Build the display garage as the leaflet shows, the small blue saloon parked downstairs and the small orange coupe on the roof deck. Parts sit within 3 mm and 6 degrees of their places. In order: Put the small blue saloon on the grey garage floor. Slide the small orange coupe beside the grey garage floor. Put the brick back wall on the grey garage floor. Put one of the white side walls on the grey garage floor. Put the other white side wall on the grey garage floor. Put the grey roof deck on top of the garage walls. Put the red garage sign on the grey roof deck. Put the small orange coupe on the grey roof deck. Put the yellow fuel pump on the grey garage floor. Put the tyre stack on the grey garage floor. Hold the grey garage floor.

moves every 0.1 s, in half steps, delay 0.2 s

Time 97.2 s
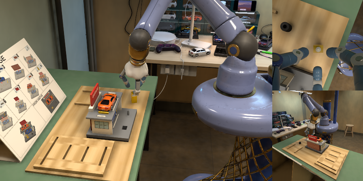C529 R499651523493592538594519472037t500473646i523513646m477513646e545550555

hold
R498512501498500501500
R500526503
R500532503497500500500
R500530503
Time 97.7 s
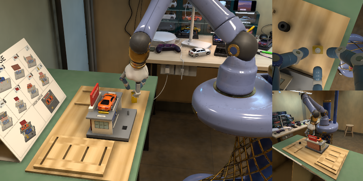C529 R499653523492592538594519472037t500473646i523513646m477513646e544551555

R500530503
R500524503
R500514503e492514506
hold
hold
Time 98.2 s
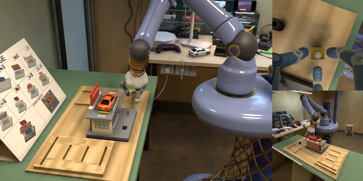C529 R499661524493593537594518472037t500473646i523513646m477513646e540555556

R500500500
Rt500502500i499499500m502499500
Rt500505500i494496500m507496500
Ri492495500m505497500
Rt500505500i496498500m504498500
Rt500505500i496498500m504498500
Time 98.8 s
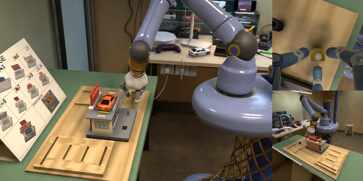C529 R499662524493593537594519472034t500475646i522512646m479512646e540556557

Rt500501500i499499500m501500500
Rt500502499i494496498m504497498
Rt500505497i490493495m507496496
Rt500508496i489493494m509495495
Ri492493495
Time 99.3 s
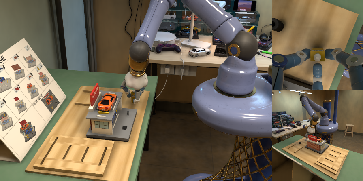C529 R499662524493593537594519472024t500479647i517510647m484509646e540556557

Rt500509497i493491496m505497498
Rt500508497m502499500
Ri495490496
R500496500
R502480496i495489496
